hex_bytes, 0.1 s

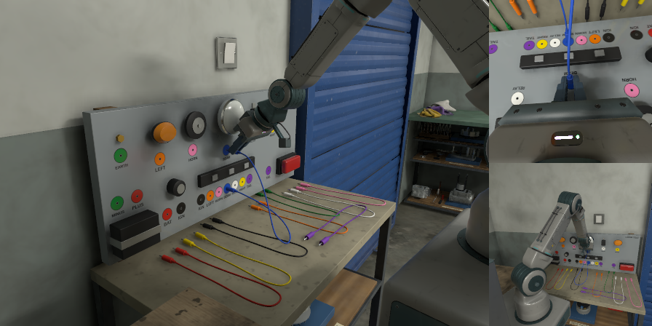R -25 244 956, -56 71 43, -61 0 -79, 11. Base. Camera 453, 0 29 96, 100 0 0

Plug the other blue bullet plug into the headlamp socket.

7EC803816800800800FEE800800800
